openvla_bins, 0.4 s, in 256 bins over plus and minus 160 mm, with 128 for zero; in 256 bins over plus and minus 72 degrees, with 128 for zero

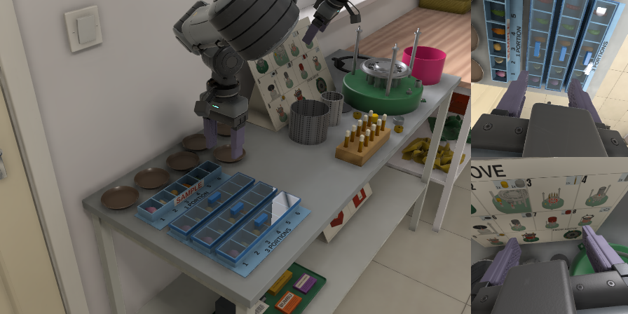R 253 -396 1529, -34 55 76, 53 -55 64, 94. L -25 -23 1052, 0 85 53, 79 33 -51, 61. Base. Camera 739, 0 -84 -53

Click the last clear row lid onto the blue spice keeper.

128 128 128 128 128 128 255 131 124 123 128 128 128 185 128 128 128
